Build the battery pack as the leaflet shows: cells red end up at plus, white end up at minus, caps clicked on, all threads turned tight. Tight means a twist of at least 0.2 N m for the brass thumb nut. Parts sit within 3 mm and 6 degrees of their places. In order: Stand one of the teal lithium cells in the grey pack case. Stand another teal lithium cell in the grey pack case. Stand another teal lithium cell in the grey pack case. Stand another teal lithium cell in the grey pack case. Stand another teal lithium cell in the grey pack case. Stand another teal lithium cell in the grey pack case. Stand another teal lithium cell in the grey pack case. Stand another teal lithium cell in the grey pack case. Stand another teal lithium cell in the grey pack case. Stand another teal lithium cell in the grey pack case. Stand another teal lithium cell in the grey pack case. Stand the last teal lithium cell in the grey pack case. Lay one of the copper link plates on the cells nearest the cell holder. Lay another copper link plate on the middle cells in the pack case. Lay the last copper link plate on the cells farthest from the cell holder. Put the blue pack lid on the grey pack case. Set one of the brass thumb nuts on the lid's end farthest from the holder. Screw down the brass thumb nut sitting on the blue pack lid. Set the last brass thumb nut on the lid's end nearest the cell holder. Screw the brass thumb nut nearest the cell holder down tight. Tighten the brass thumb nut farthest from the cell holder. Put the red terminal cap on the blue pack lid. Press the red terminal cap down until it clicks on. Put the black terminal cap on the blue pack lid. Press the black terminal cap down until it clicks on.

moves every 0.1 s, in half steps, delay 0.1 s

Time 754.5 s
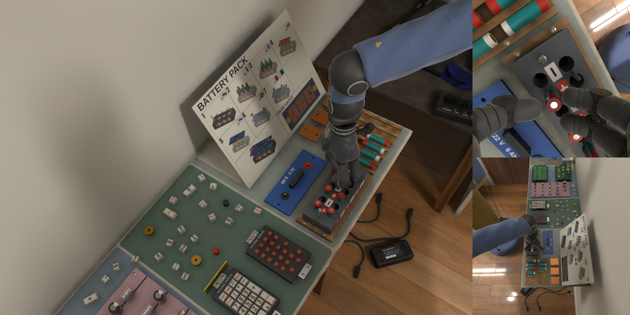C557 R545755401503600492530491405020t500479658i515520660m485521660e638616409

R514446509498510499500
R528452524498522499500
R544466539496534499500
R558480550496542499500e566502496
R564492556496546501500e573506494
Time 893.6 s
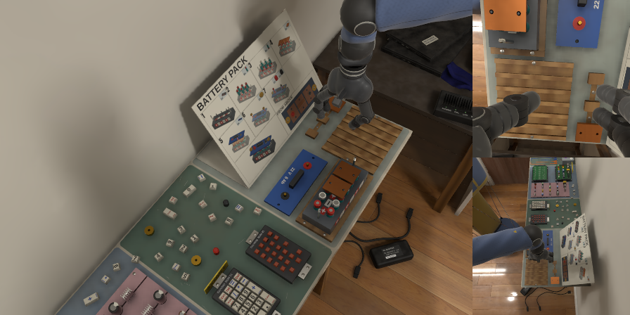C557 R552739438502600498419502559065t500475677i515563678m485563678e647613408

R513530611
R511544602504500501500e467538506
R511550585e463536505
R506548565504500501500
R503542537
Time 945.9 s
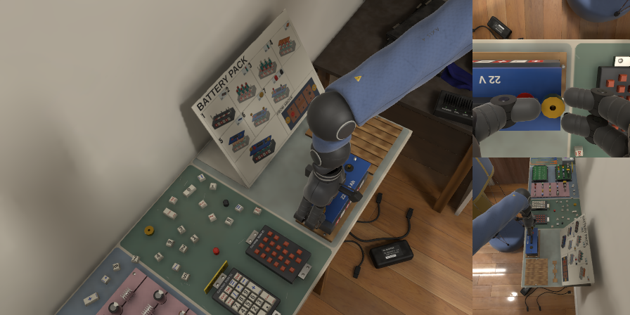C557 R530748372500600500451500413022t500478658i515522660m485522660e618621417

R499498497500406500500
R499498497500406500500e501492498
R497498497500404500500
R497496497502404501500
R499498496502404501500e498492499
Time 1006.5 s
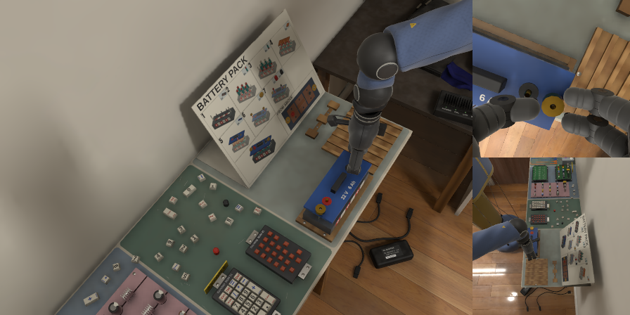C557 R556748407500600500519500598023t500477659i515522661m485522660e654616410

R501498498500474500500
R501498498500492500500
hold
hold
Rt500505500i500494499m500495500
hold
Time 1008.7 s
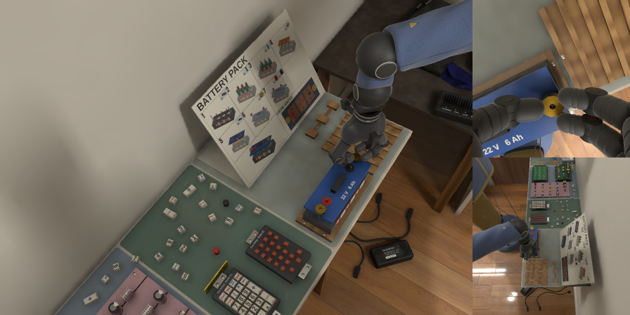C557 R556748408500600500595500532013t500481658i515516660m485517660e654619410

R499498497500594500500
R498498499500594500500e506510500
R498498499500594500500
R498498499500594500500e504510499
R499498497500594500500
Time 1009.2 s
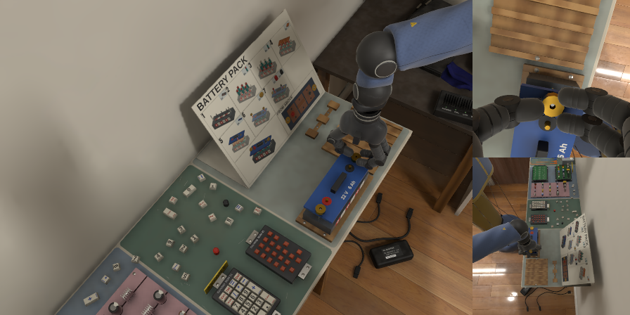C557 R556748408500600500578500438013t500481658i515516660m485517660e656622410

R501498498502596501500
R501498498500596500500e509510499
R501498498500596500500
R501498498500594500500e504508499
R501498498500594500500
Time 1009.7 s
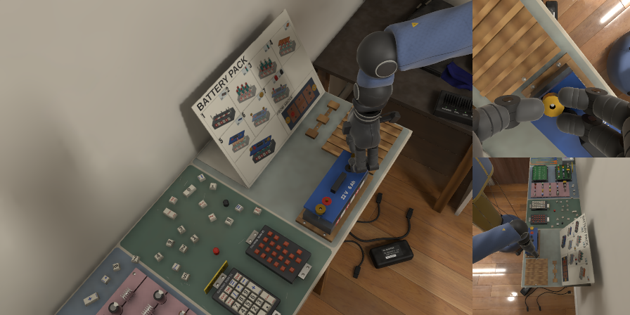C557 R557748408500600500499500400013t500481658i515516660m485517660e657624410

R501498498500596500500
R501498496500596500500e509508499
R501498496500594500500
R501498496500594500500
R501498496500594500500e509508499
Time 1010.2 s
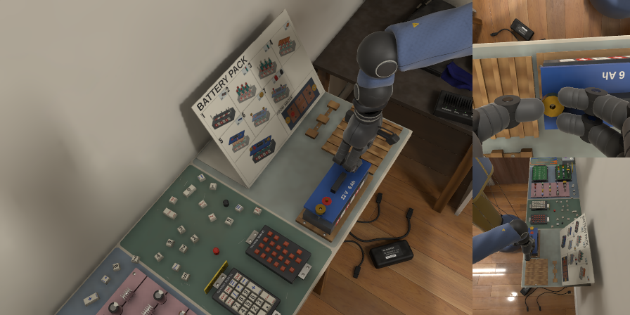C557 R557748408500600500420500440013t500481658i515516660m485517660e658627410

R501498496500596500500
R499498496500596500500
R499498496499594502500e505506497
R500498494499594502500
R500498494500594500500
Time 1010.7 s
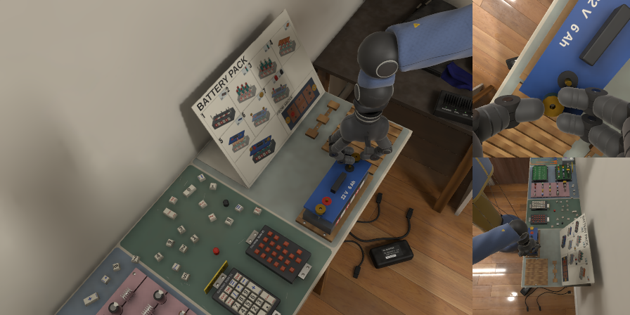C557 R557748408500600500404500526013t500481658i515516660m485517660e658628410

R499498496500592500500e504510499
R499498496500572500500
R499498496500548500500
R499498496500524500500
hold
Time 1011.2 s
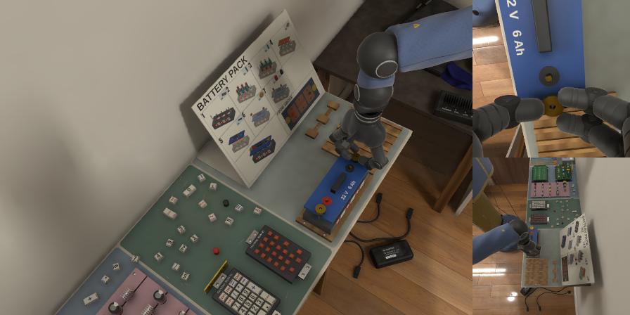C557 R557748408500600500434500575013t500481658i515516660m485517660e658630410

hold
Rt500504498i500495498m500495498
Rt500502499i500498499m500498499
Rt500499500i500501500m500501500
Rt500498500i500502500m500502500
Rt500496500i500504500m500504500
Rt500495500i500505500m500505500
Rt500497500
Ri500503500
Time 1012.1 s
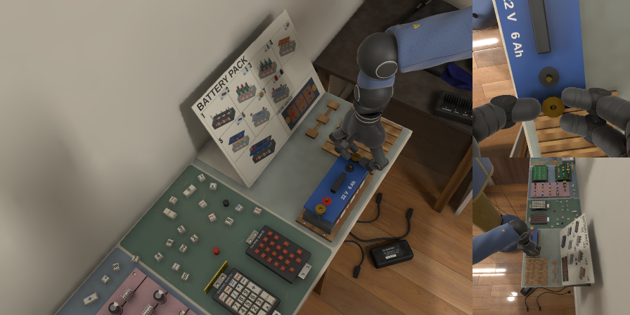C557 R557748407500600500434500575022t500477658i515520660m485521660e658630410

R501496498500498500500
R501496498500482500500
R501496498500462500500
R500496500500438500500e503496499
R500496500502418501500
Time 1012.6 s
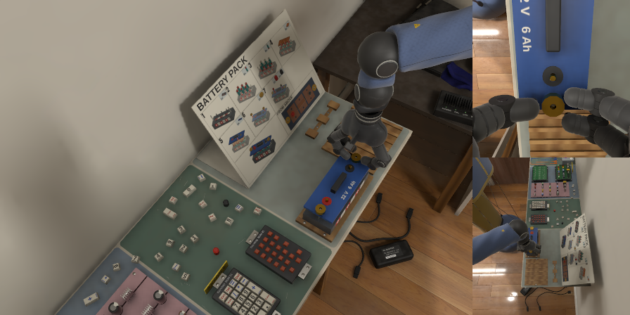C557 R557748408500600500415500553024t500476658i515523660m485523660e659629410

R500496500502410501500e503490499
R501496498500408500500
R498496499501408498500
R498498499501408498500
R496496499500406500500e500494500
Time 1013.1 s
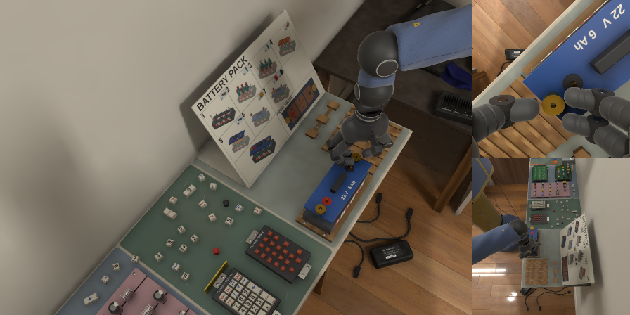C557 R557748408500600500405500469024t500476658i515523660m485523660e658628410

R497496497500404500500
R499496497502404501500e503492499
R499498497502404501500
R499496497500404500500
R497496497501406498500e493494502
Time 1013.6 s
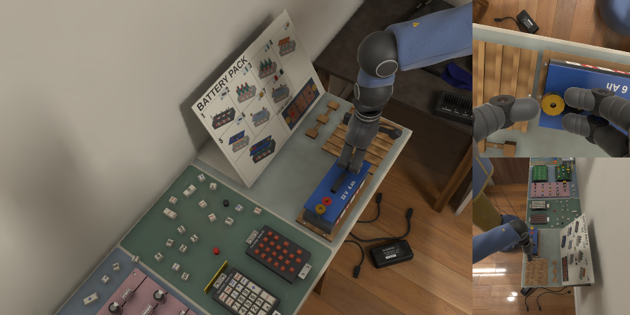C557 R557748408500600500459500409024t500476658i515523660m485523660e657626410

R497498497503404499500
R497498497500404500500e500492500
R499496496500406500500
R499496496502406501500
R499498496500404500500e500494500
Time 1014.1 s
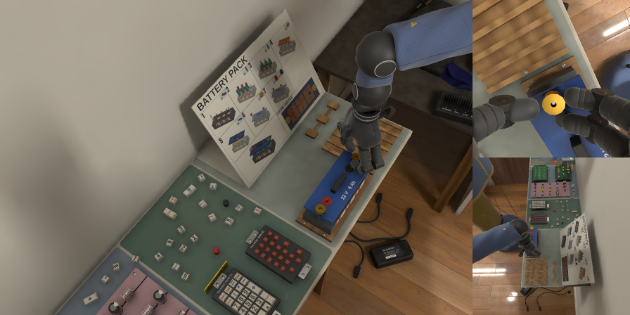C557 R556748408500600500555500416024t500476658i515523660m485522660e656623410

R499500496501404498500
R499500496502404501500
R499504496500406500500e498494499
R501504496500406500500
R499502496502408501500
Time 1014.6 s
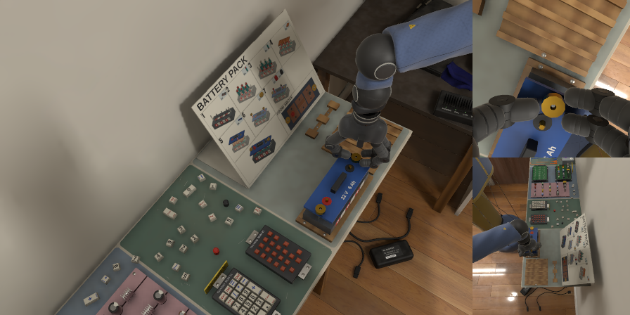C557 R556749408500600500600500492024t500476658i515523660m485522660e654621410

R501500496502428501500
R501500496500452500500e498496499
R499498496500474500500
hold
hold
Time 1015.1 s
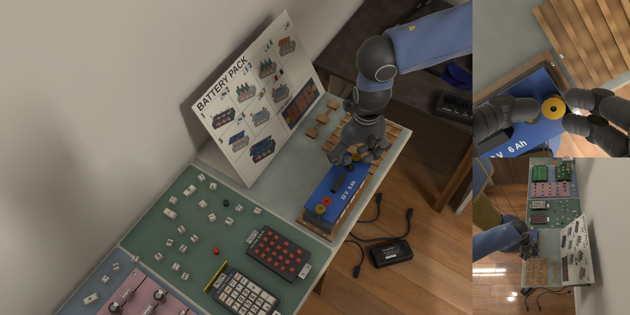C557 R556750407500600500595500532024t500476658i515523660m485522660e654620410

R501498498
Rt500504500i500497500m500496500
Rt500506500i500495500m500495500
Ri500495500m500495500
Rt500499500i500495500m500495500
Rt500501499i500498499m500498499
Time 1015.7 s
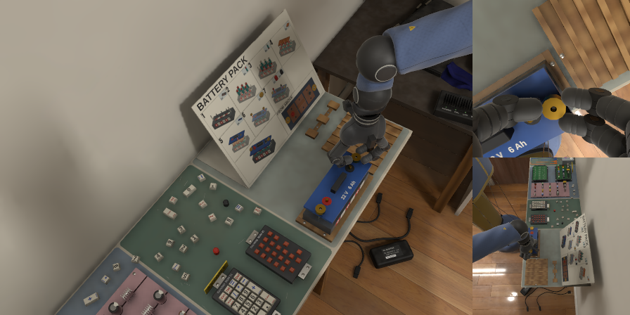C557 R556750407500600500595500532017t500480659i515519660m485519661e654620410

Rt500509495i500493496m500493496
Rt500516491i500488493m500488493
Rt500518489i500486492m500487492
R501496498500502500500t500518490i500485493m500487494
R501496498500522500500
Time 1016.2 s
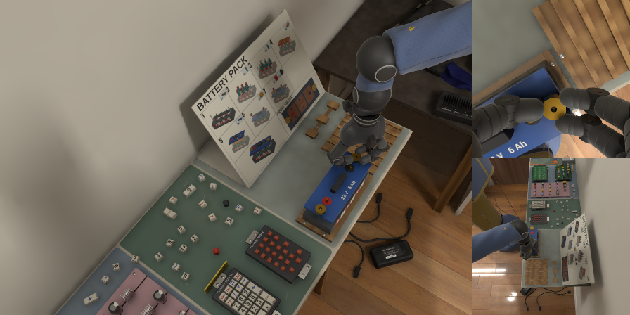C557 R556750407500600500595500532013t500481657i515517659m485515659e654620410

R501496498500548500500
R501496498500572500500
R501496498500588500500e506508500
R501496498500594500500
R501496498500596500500
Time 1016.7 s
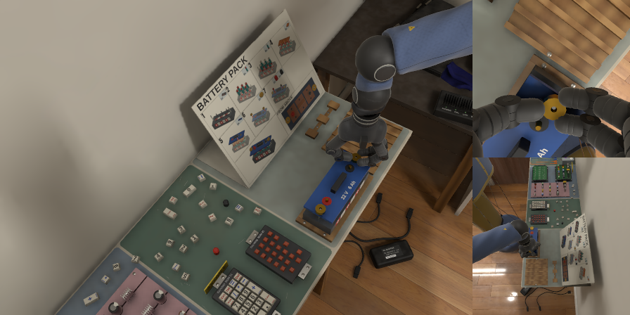C557 R556750408500600500596500473011t500482658i515516659m485515659e655622411

R501496498500582500500e504506499
R499496496500560500500
R499496496500538500500
R499496496500524500500
R499496496500512500500
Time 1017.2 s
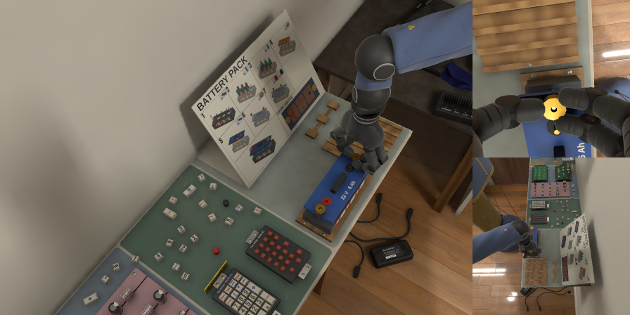C557 R556750408500600500565500424011t500482658i515516659m485515659e655623411

R499496496500504500500
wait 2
Rt500512494i500490495m500491496
Rt500503498i500497499m500497499
Rt500499500i500501500m500501500
Rt500498500i500502500m500502500
Rt500497500i500503500m500503500
Rt500497500i500504500m500504500
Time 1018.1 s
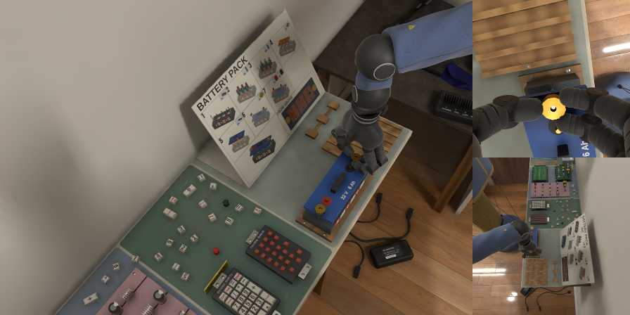C557 R556750408500600500563500422016t500479658i515518660m485517660e655623411

Rt500497499
Rt500499499i500502499
Rt500499500i500501500m500502500
Rt500500501i500501500m500502500
R499498497500496500500m500502500
R501498498500482500500
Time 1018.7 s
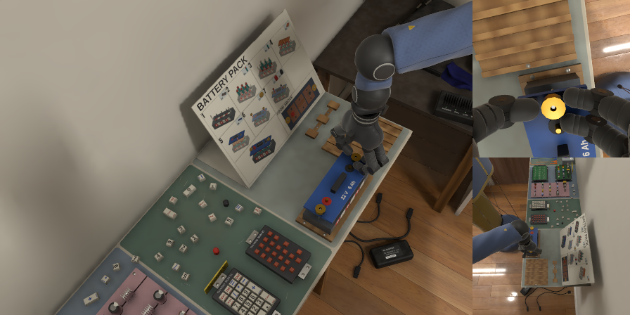C557 R556750408500600500563500422023t500476658i515522660m485521660e655623411

R501496498500464500500
R501496496502440501500
R499496496502422501500e503492499
R499496496500416500500
R499496496501414498500
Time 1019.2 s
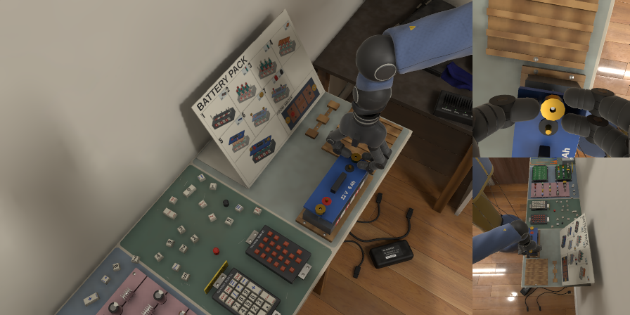C557 R556750408500600500593500463024t500476658i515522660m485522660e655622410

R499498496501418498500e497494501
R501496496500426500500
R501496496500446500500
R501498496500466500500
R499498496500482500500
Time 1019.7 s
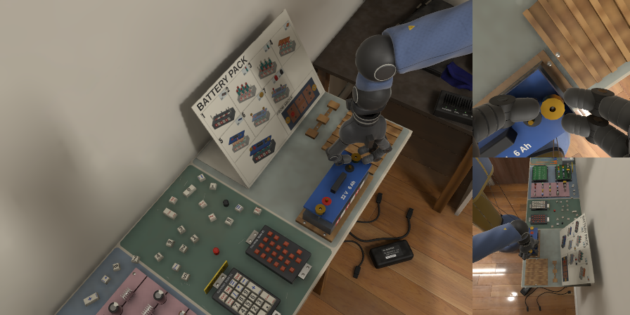C557 R556750407500600500597500525024t500476658i515522660m485522660e654621411

hold
R499496497
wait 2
Rt500501500m500499500
Rt500505500i500495500m500495500
hold
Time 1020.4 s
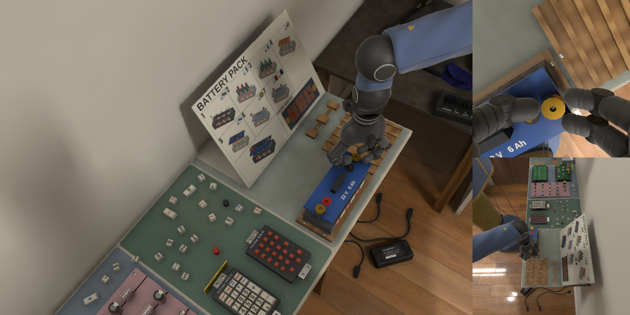C557 R556750407500600500595500532021t500478658i515521660m485521660e654621411

Rt500504500m500495500
Rt500498500i500501500m500495500
Rt500499500i500499500m500499500
Rt500507496i500494497m500495497
Rt500514492i500488494m500491494
Rt500513493i500490495m500491495
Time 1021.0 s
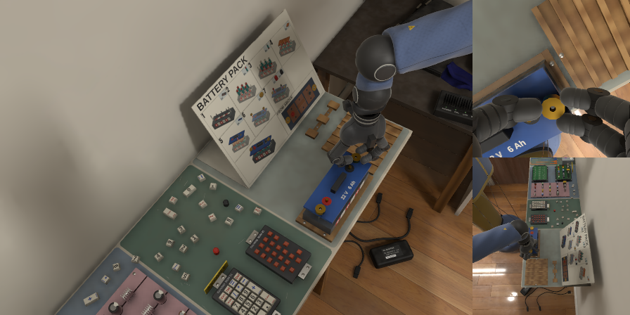C557 R556750407500600500595500532014t500481658i515517659m485516659e654621411

R501496498502516501500i500490495m500491495e501498498
R501496498502540501500t500513493i500489495m500489495
R501496498500566500500t500515491i500488494m500488494
R501496498500584500500t500516491i500487494e506510500
R499496497500594500500t500517490i500486493m500486493
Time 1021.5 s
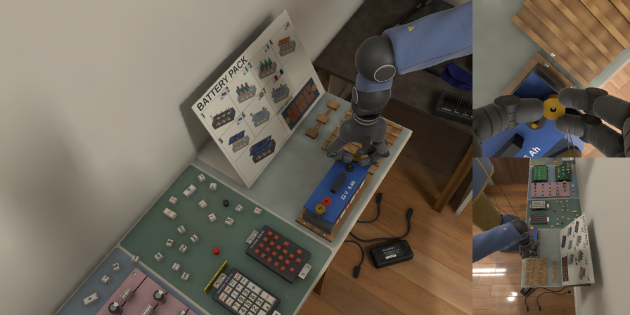C557 R556750408500600500599500487012t500481657i515516659m485515659e654621411

R499496497500596500500
R501496498499586502500e505510497
R501496498500566500500
R501496498500546500500
R499496497500528500500
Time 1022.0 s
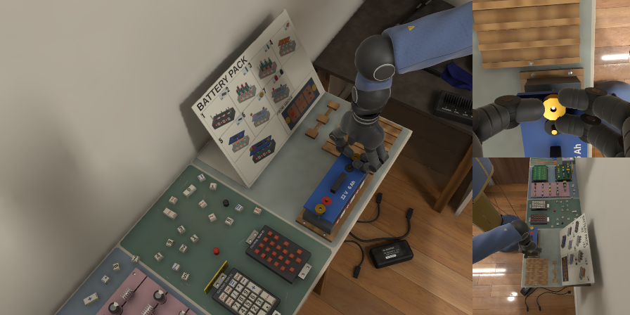C557 R556750408500600500570500428012t500482657i515516659m485515659e655623411

R499496497500514500500
hold
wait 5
R497494497t500511495i500491496m500491496
Rt500502499i500498499m500498499
Rt500499500i500501500m500501500
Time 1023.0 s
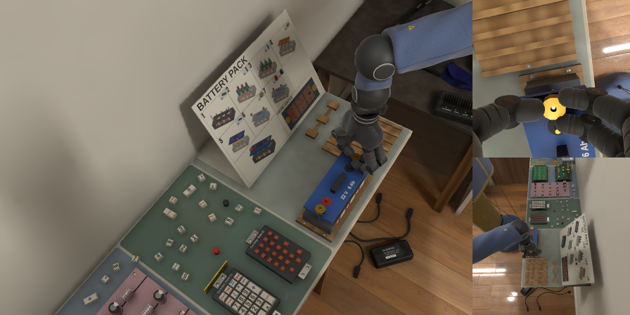C557 R556750408500600500563500422014t500481658i515517660m485516660e655624411

R499496496t500498500i500502500m500502500
Rt500497499i500503499m500503499
Rt500497499i500503499m500503499
Rt500497499i500503499
Rt500499500
R501496498500496500500i500501500
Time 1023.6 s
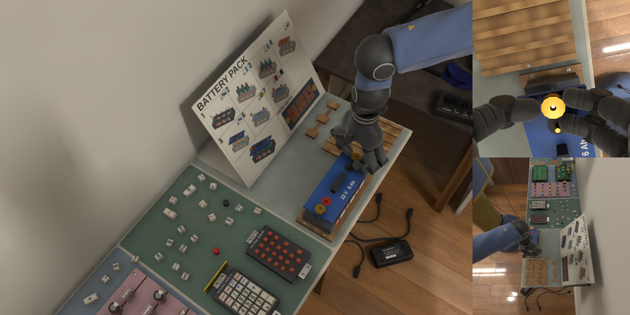C557 R556750408500600500563500422022t500476657i515521659m485520659e655624411

R501496498500480500500m500501500
R501498498502458501500t500500501i500501501m500502501
R499498496502436501500e498494499
R499496496500420500500
R499496496500414500500
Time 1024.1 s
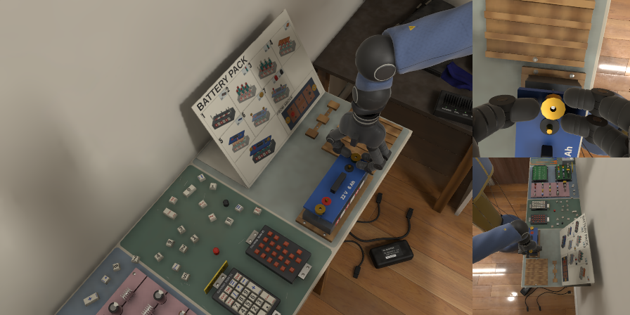C557 R556750408500600500591500459023t500476658i515522660m485522660e655622410

R501498496501416498500e496494501
R501496496503420499500m500501500
R499496496500430500500
R501498496500450500500
R501498498500468500500e504496499
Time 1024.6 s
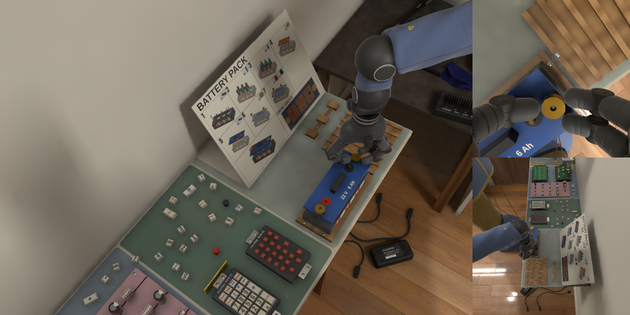C557 R556750407500600500597500523024t500476658i515522660m485522660e654621411

R501496496500486500500
hold
R499496497
hold
Rt500505500i500496500m500495500
hold
Ri500496500m500495500
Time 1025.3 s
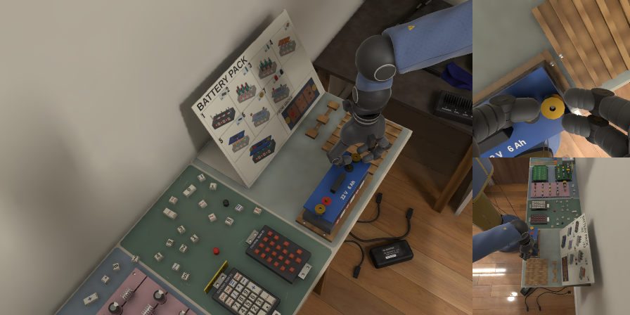C557 R556750407500600500595500532022t500477658i515522660m485522660e654620410

Rt500498500i500496500m500495500
Ri500500501m500495500
Rt500505497i500497498m500497498
Rt500513493i500492495m500493495
Rt500514493i500491495m500493495
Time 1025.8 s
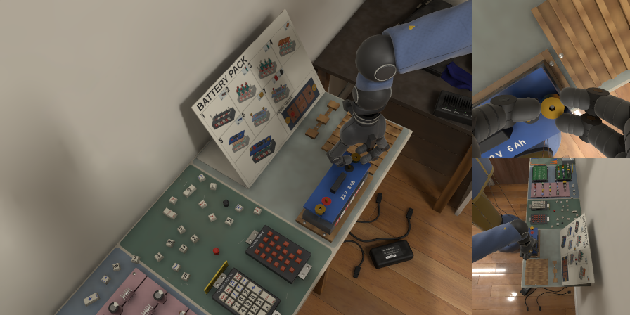C557 R556750407500600500595500532016t500478658i515518660m485516660e654620410

R499498497500508500500t500513493i500490495m500492495
R499498497500532500500t500514492i500488494m500490494
R499498497500556500500t500515491i500487493m500488493
R497498495499574502500t500516491i500486493m500486493e507506498
R497498495499578502500
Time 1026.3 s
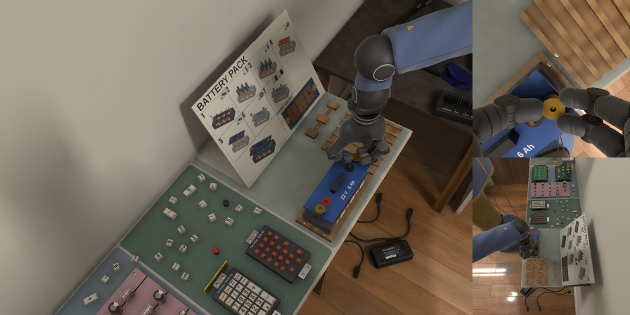C557 R556750408500600500600500502014t500481657i515517659m485517659e654621411

R497498495500566500500t500515492i500487493m500485492
R498498493500550500500
R497498491500532500500
R497498491500518500500
R497498491500508500500i500490493m500483490
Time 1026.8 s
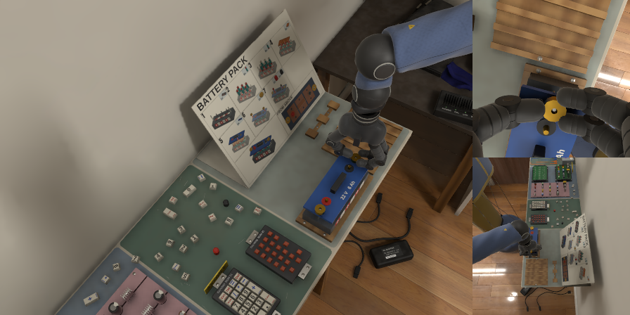C557 R556750408500600500590500456012t500482657i515514659m485519660e655622410

hold
hold
R497498491500520500500
R497498491500540500500
R497496491498550499500e496502501
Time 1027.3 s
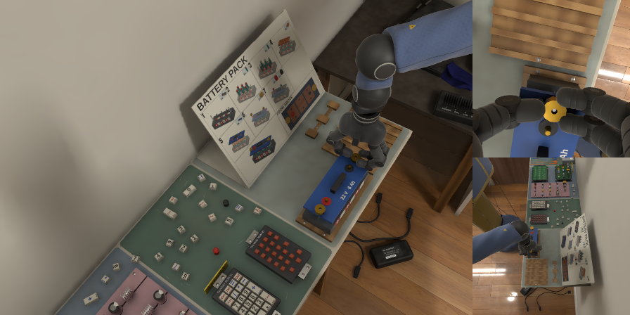C557 R556750409500600501584501446012t500482657i515513659m485519660e656623410

R496496492498550499500i500493495m500481491
R494496492501536498500
R496498492501520498500t500516492i500493497m500479490
R494498492500510500500
hold
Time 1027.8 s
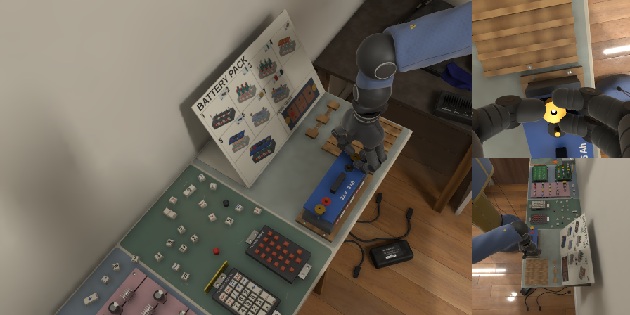C557 R557750409500600500563500423009t500483657i515509657m485519660e656624410

hold
Rt500513493i500496498m500484492
Rt500504498i500499500m500494498
Rt500499500i500501500m500501500
Rt500498500i500502500m500502500
Rt500497500i500504500m500503500
Rt500496500i500505500m500503500
Rt500495501i500512502m500504500
